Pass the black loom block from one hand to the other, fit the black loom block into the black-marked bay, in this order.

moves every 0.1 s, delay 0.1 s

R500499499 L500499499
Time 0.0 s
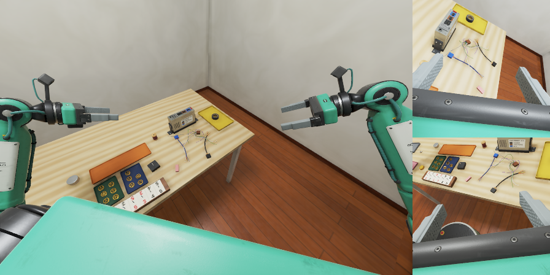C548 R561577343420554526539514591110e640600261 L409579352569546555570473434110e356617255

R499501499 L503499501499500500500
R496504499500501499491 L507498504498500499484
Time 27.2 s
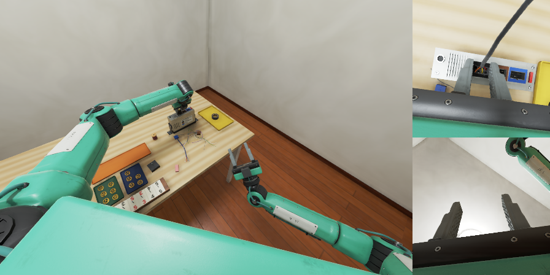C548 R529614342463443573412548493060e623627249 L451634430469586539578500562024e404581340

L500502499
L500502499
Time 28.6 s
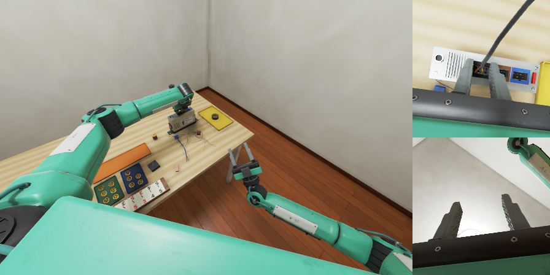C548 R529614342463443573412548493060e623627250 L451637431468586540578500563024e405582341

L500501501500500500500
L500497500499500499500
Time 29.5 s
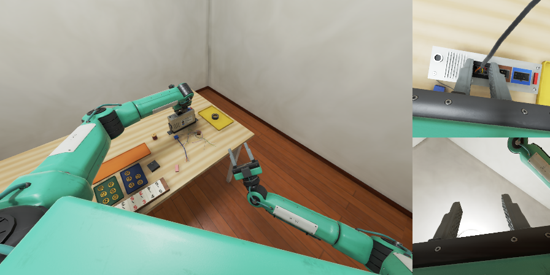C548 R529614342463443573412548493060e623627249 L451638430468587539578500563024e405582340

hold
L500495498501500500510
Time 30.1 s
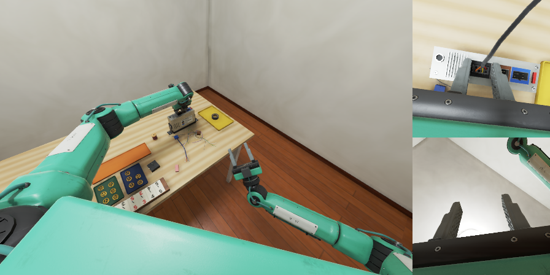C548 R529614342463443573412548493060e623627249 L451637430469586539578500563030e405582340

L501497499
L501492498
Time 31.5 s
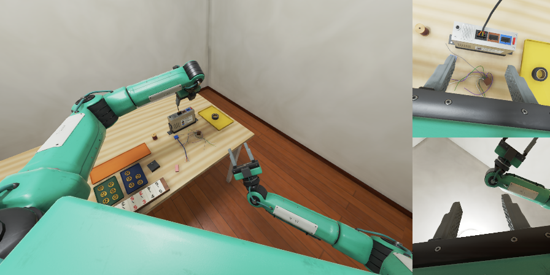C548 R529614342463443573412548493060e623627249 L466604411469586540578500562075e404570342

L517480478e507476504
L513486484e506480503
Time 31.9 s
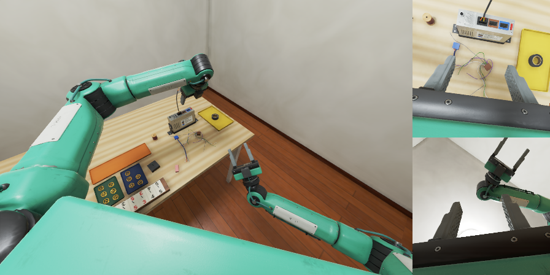C548 R529615342463443573412548493060e623627249 L474596401468586540578500562075e406560344

L500497498
hold
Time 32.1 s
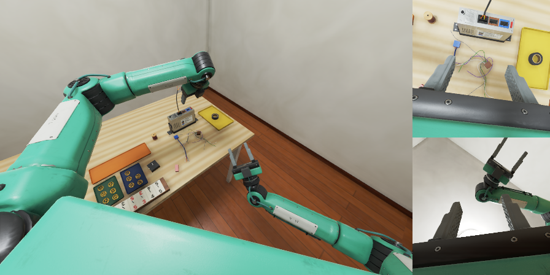C548 R529614342463443573412548493060e623627249 L475595400468586539578500563075e407558344

hold
hold
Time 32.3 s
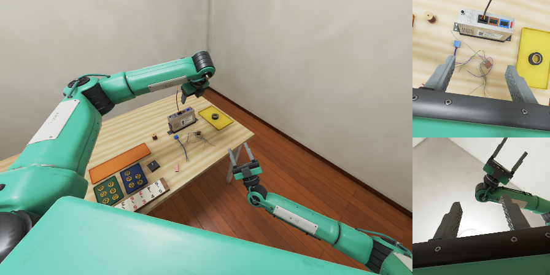C548 R529614342463443573412548493060e623627249 L475595400468586539578500563075e407558344

hold
hold
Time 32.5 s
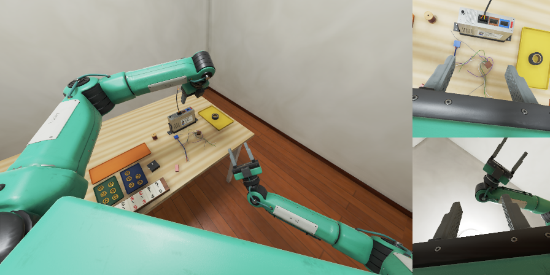C548 R529614342463443573412548493060e623627249 L475595400468586539578500563075e407558344

hold
hold
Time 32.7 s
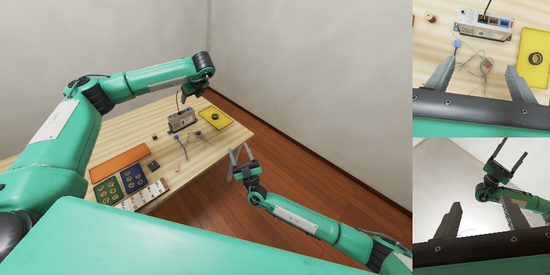C548 R529614342463443573412548493060e623627249 L475595400468586539578500563075e407558344

hold
hold
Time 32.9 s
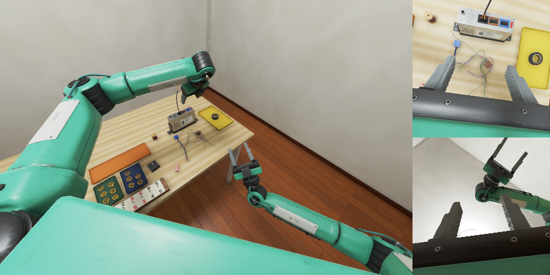C548 R529614342463443573412548493060e623627249 L475595400468586539578500563075e407558344

done
